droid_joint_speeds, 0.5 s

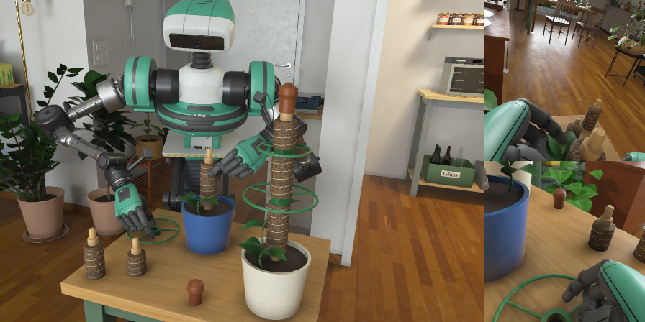R joints 35 66 -51 126 40 -38 64, 449 -112 19, -6 49 -87, 99 13 0, 38, tips 15 10 125, 15 82 126, 6 43 74, -10 40 66, -22 39 60. L joints 37 27 -10 115 72 -78 34, 509 66 216, -24 -74 -63, -95 32 -2, 34, tips 14 -12 124, 15 -77 126, 6 -45 64, -10 -42 57, -22 -41 52. Torso joints 156. Base. Camera 1390 81 516, -95 5 -30, 4 100 4

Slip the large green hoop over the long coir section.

[-0.01, -0.02, -0.01, -0.01, -0.02, 0.00, 0.00, 0.71, 0.001, 0.009, 0.000, 0.000, -0.016, 0.000, 0.000, 0.000, 0.000, 0.000, 0.000, 0.000, 0.000, 0.000, 0.000, -0.13, 0.28, 0.27, -0.06, 0.01, -0.05, -0.16, 0.48, 0.002, 0.005, 0.000, -0.001, -0.013, 0.000, 0.000, 0.001, 0.012, 0.000, 0.001, 0.010, 0.000, 0.004, 0.011, 0.000, 0.000, 0.000, 0.000]
